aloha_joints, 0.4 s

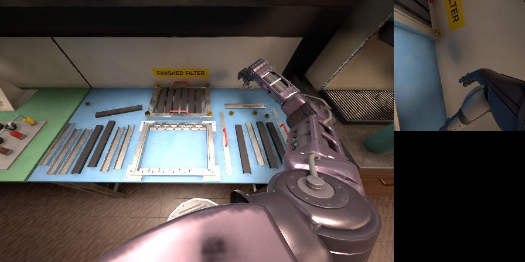R joints 53 57 -47 69 39 -52 -2, 607 -485 128, 10 -49 -86, 99 10 6, 81, tips 13 -11 103, 20 89 104, 5 90 105, -9 33 56, -18 32 50. Torso joints 666. Base. Head -20 56. Camera 118 -28 575, 53 -19 -83, -34 -94 0
[0.923, 0.996, -0.812, 1.211, 0.682, -0.905, -0.027, 1.00, 0.013, -0.011, 0.103, 0.020, 0.089, 0.104, 0.005, 0.090, 0.105, -0.009, 0.033, 0.056, -0.018, 0.032, 0.050, 0.666, 0.000, 0.000, 0.000, -0.349, 0.976]

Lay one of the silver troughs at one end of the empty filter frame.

[0.881, 1.077, -0.720, 1.181, 0.966, -1.018, 0.272, 1.00, 0.013, -0.010, 0.103, 0.020, 0.089, 0.104, 0.005, 0.090, 0.105, -0.009, 0.033, 0.056, -0.018, 0.032, 0.050, 0.665, 0.000, 0.000, 0.000, -0.347, 0.975]
